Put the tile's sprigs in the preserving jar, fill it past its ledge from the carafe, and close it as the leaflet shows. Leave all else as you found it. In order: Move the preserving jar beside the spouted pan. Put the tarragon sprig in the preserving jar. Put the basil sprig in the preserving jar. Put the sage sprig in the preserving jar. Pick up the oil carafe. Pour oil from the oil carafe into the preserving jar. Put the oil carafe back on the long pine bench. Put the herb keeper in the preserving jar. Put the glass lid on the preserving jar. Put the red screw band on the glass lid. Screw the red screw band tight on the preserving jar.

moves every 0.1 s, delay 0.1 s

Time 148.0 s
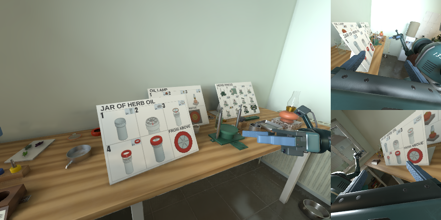C520 R568552331404507527528539588110e609601264 L421534293591510540540504408110e378584221 E478520

hold
E509502
E533507
E567513
E601520
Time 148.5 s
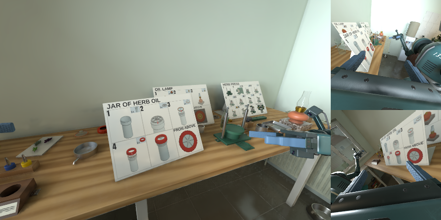C521 R575551327406507534534539586110e611601257 L426533298594510533533504406110e378583229 E482521

E625524
E636526
E630525
E608521
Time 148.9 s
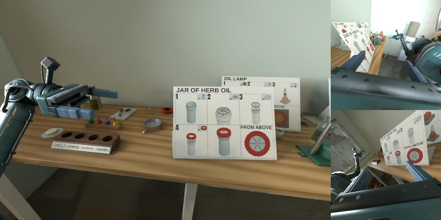C526 R616549278435507575571539558110e614598200 L472531326598510483483504402110e397581289 E511526

E573514
hold
hold
hold
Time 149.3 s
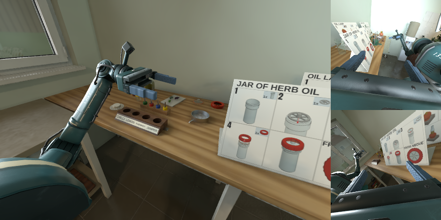C530 R627547242460507591586539534110e601597167 L504529331588510455454504411110e421579318 E529530

hold
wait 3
R500498500 L500498500
R500492500e500492500 L500492500e500492500
R500484500e500483500 L500484500e500483500
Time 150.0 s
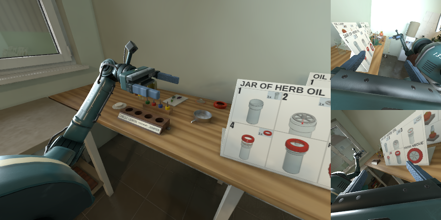C530 R627547239462507592586539533110e600596166 L506529331588510453452504412110e423579320 E530530

R500477500e501477500 L500477500e500477500
R500473500e503475500 L500473500e501475502
R500475500e502477500 L500475500e501477501
R500477500e501478500 L500477500e500478500
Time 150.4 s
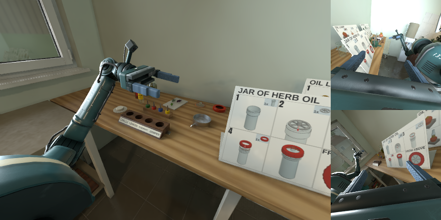C530 R627546239462507592586539533110e601596166 L506528331588510453452504412110e423578320 E530530

R500479500e500479500 L500479500e500479500
R500479500e500479500 L500479500e500479500
R500480500e499479500 L500480500e500479500
R500481500e499480500 L500481500e500480499
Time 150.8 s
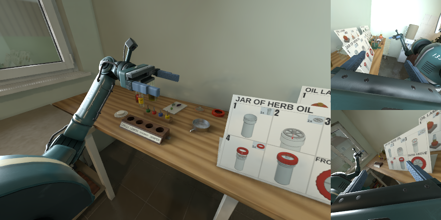C530 R627545239462507592586539533110e601594165 L506527331588510453452504412110e423577320 E530530

R500484500e497482500 L500484500e499482498
R500492500e496489500 L500491500e499489497
hold
R500500500
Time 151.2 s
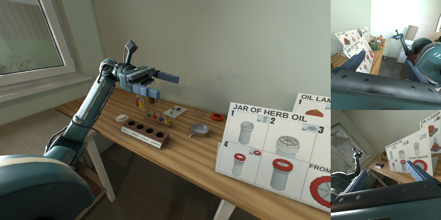C530 R627547239462507592586539533110e600597166 L506529331588510453452504412110e423579320 E530530

L500500500
hold
hold
B501501498
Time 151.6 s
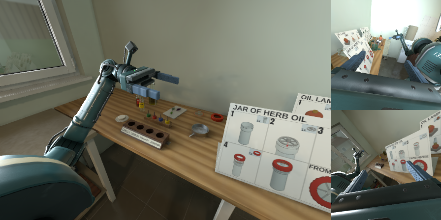C530 R627547239462507592586539533110e600597166 L506529331588510453452504412110e423579320 E530530

B502505495
B504510490
B507514485
B510518480
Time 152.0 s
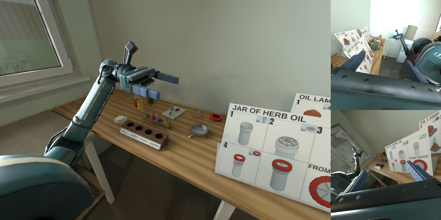C530 R627547239462507592586539533110e601597166 L506529331588510453452504412110e423579319 E530530

B511522476
B513526472
B515529469
B517531466
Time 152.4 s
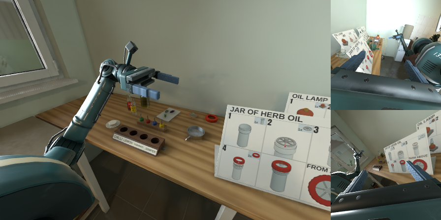C530 R627547239462507592586539533110e601597165 L506529331588510453452504412110e423579317 E530530

B518534463
B519536460
B519537459
B520538458
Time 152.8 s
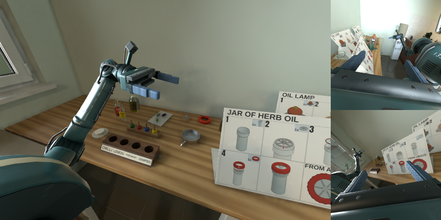C530 R627547239462507592586539533110e602597165 L506529331588510453452504412110e423579317 E530530

B520538458
B521539457
B520538458
B519536460
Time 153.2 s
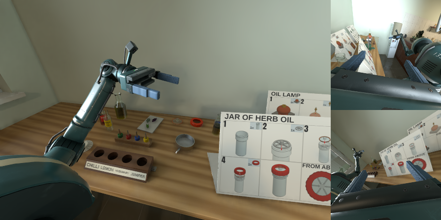C530 R627547239462507592586539533110e600597166 L506529331588510453452504412110e423579320 E530530

B518534463
B517532465
B516530467
B513526471
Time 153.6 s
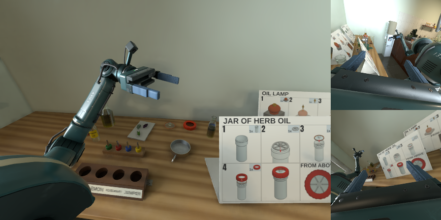C530 R627547239462507592586539533110e601597165 L506529331588510453452504412110e423579317 E530530

B511523475
B510519479
B508516483
B506511488
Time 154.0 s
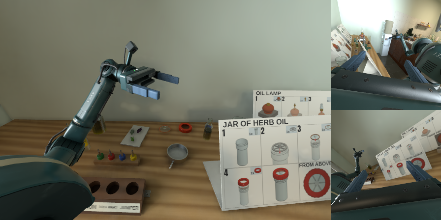C530 R627547239462507592586539533110e600597166 L506529331588510453452504412110e423579320 E530530

B503507493
hold
hold
hold
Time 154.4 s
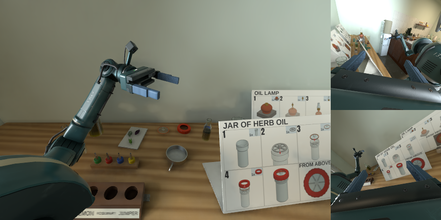C530 R627547239462507592586539533110e600597165 L506529331588510453452504412110e423579320 E530530

hold
hold
L506505504500498501490
L514511509500496503500
L524519516501493505500
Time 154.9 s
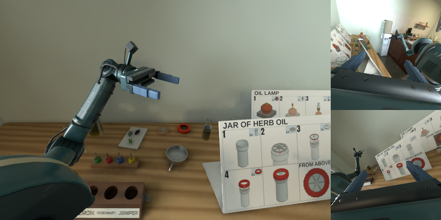C530 R627547239462507592586539533110e600597166 L507530331588511454453504412107e423579320 E530530

L532526522501490507500
L538531526501488508500
L540533528501488509500
L540532528502488509500
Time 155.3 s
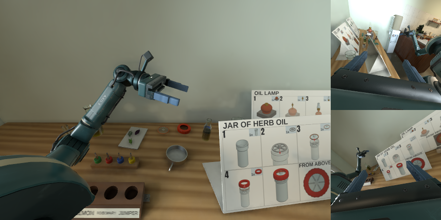C530 R627547239462507592586539533110e600597165 L519540340592519465465501406100e427579321 E530530

L540532527502487509500
L542531525501487508500
L543530524500486508500
L544529523500486508500
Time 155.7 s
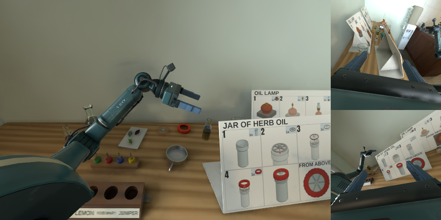C530 R627547239462507592586539533110e600597165 L536553351593531482481500402100e435579325 E530530

L545529522501486508500
L545529521501487508500
L545529521500487508500
L545529521500486508500
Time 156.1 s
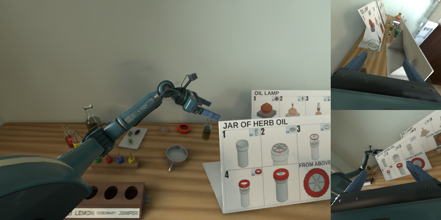C530 R627547239462507592586539533110e600597165 L555565360591542500500499400100e448578328 E530530

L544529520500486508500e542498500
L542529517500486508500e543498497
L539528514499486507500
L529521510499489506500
